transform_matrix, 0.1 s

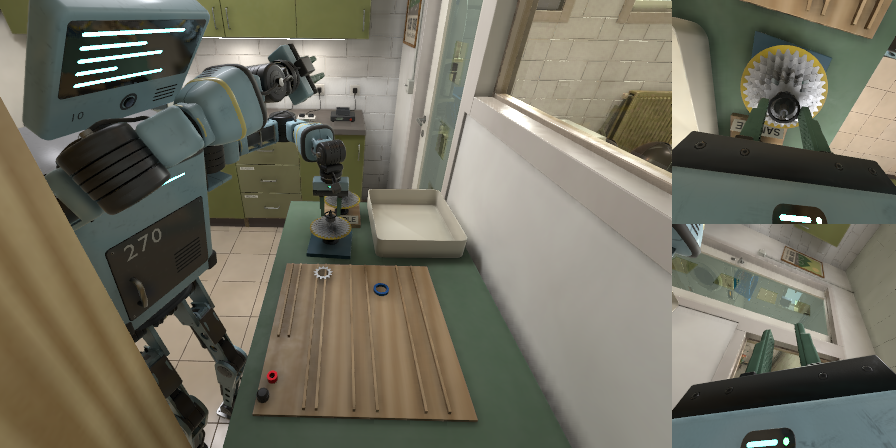R 322 356 579, 3 100 2, -54 0 84, 29. L 333 425 138, 0 0 -100, -92 -39 0, 42. Base. Camera 715 -392 688, -34 76 -55, 91 41 1
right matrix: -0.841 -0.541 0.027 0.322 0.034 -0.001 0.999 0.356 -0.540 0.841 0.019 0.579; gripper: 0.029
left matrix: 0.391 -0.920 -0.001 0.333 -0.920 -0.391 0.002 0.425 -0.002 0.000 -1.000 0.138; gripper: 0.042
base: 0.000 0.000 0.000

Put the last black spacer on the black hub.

left matrix: 0.392 -0.920 -0.002 0.333 -0.920 -0.392 0.002 0.425 -0.003 0.001 -1.000 0.129; gripper: 0.034
